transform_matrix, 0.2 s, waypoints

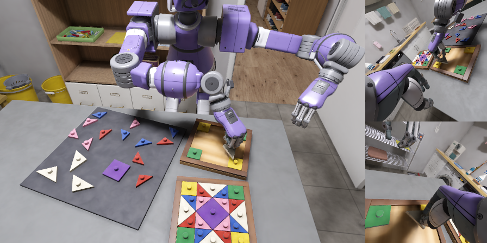R 509 194 67, 0 0 -100, 73 68 0, 2, tips 15 34 125, 16 57 126, 6 44 66, -10 41 59. L 446 404 151, 0 0 -100, -76 65 0, 25, tips 15 -27 124, 21 -67 125, 4 -67 125, -12 -67 122. Base. Camera 1040 86 638, -74 -8 -67, -11 99 1
right matrix: -0.681 0.732 0.001 0.509 0.732 0.681 0.002 0.194 0.001 0.002 -1.000 0.067; gripper: 0.002; thumb: 0.015 0.034 0.125; index: 0.016 0.057 0.126; middle: 0.006 0.044 0.066; ring: -0.010 0.041 0.059
left matrix: -0.651 -0.759 0.004 0.446 -0.759 0.651 0.000 0.404 -0.002 -0.003 -1.000 0.151; gripper: 0.025; thumb: 0.015 -0.027 0.124; index: 0.021 -0.067 0.125; middle: 0.004 -0.067 0.125; ring: -0.012 -0.067 0.122
base: 0.000 0.000 0.000

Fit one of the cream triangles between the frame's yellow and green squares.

right matrix: -0.700 0.715 0.002 0.492 0.715 0.700 0.002 0.218 0.000 0.002 -1.000 0.064; gripper: 0.000; thumb: 0.016 0.042 0.123; index: 0.018 0.049 0.124; middle: 0.006 0.044 0.067; ring: -0.010 0.041 0.060
left matrix: -0.651 -0.759 0.004 0.446 -0.759 0.651 -0.001 0.404 -0.002 -0.004 -1.000 0.151; middle: 0.004 -0.066 0.125
